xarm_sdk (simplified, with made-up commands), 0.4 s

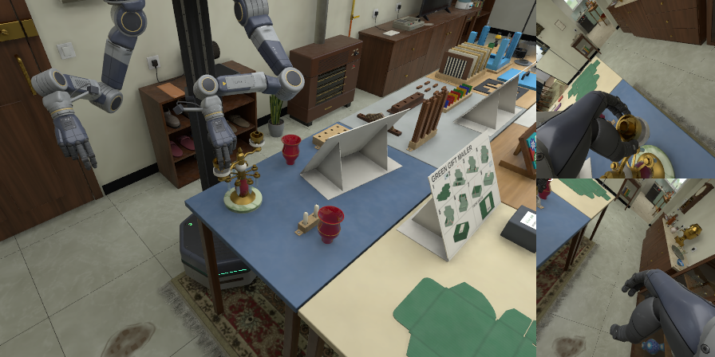R 435 -387 307, 1 1 -100, 93 38 1, 60, tips 15 9 124, 24 84 125, 6 84 125, -10 40 66, -21 39 59. L 452 6 252, 0 1 -100, -97 -26 0, 42, tips 15 -19 124, 24 -76 126, 6 -76 125, -10 -42 56, -22 -42 51. Base. Camera 1386 -27 917, -76 16 -63, 20 98 0
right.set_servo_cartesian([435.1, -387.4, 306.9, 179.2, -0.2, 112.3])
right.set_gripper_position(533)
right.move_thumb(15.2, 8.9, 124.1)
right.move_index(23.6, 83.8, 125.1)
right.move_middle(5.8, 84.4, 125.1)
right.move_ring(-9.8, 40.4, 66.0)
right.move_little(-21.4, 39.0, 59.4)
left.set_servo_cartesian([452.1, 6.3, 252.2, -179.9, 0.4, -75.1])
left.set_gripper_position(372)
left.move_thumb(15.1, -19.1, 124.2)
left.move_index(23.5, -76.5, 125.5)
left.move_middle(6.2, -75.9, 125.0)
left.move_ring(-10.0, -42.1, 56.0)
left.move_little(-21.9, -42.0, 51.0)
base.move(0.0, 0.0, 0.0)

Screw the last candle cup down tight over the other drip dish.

right.set_servo_cartesian([434.9, -387.4, 306.9, 179.3, -0.2, 112.2])
right.set_gripper_position(534)
right.move_thumb(14.7, 8.6, 124.1)
right.move_index(23.1, 83.8, 125.1)
right.move_middle(5.7, 85.0, 125.1)
right.move_ring(-9.9, 40.6, 65.5)
right.move_little(-20.7, 39.1, 58.8)
left.set_servo_cartesian([451.9, 6.2, 244.9, -179.9, 0.3, -75.0])
left.set_gripper_position(245)
left.move_thumb(16.1, -34.2, 121.4)
left.move_index(22.5, -67.5, 124.3)
left.move_middle(6.2, -68.0, 123.2)
left.move_ring(-10.1, -42.3, 55.9)
left.move_little(-21.2, -41.1, 51.6)
